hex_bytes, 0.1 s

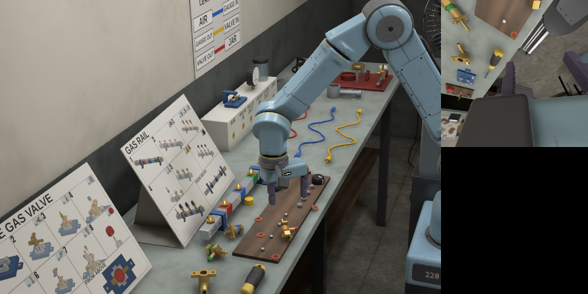R 89 760 1449, 0 100 0, 93 0 36, 72. Base. Camera 925, -2 39 92, 100 5 0

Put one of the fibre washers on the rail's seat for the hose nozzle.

7E87D98997FF8008550E4800800800
